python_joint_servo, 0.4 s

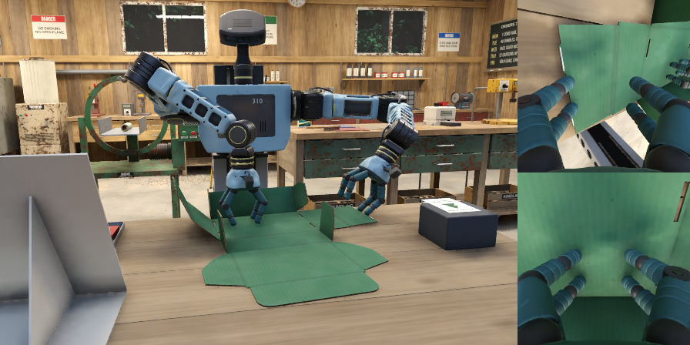R joints 114 16 -129 98 -67 58 -28, 452 -56 16, 0 1 -100, 9 -100 -1, 47, tips 19 -32 130, 19 31 130, -19 30 130, -19 -30 130. L joints 85 76 -97 103 -59 62 -69, 453 250 44, 5 -60 -80, 7 -80 60, 61, tips 19 37 131, 19 -41 131, -19 -41 131, -19 37 131. Torso joints 604. Base. Camera 1435 -177 334, -97 16 -20, 17 99 -1
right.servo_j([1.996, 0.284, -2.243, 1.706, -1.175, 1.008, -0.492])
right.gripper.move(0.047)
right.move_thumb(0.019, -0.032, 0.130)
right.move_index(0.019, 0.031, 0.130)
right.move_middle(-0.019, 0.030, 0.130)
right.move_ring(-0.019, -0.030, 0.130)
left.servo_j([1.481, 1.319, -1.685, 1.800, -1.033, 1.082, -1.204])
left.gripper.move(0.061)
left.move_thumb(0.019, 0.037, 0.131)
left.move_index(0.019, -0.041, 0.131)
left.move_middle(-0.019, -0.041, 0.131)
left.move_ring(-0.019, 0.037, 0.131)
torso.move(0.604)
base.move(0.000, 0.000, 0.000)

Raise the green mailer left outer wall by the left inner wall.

right.servo_j([1.980, 0.279, -2.252, 1.696, -1.179, 1.004, -0.498])
right.gripper.move(0.055)
right.move_thumb(0.019, -0.035, 0.131)
right.move_index(0.019, 0.036, 0.131)
right.move_middle(-0.019, 0.035, 0.131)
right.move_ring(-0.019, -0.035, 0.131)
left.servo_j([1.543, 1.301, -1.631, 1.841, -1.030, 1.140, -1.092])
left.gripper.move(0.047)
left.move_index(0.019, -0.032, 0.132)
left.move_middle(-0.019, -0.033, 0.131)
